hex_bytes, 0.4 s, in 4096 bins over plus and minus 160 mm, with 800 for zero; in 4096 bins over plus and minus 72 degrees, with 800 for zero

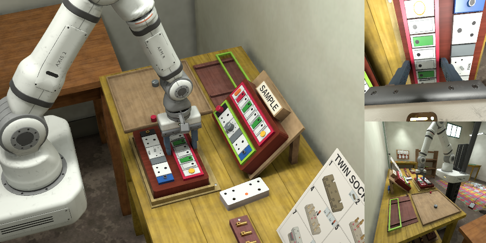R -69 1166 1246, 0 100 0, -96 0 -28, 65. Base. Camera 1225, -4 65 76, 100 6 0

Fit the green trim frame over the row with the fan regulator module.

7BA7EA6D57FA7FC80068C800800800
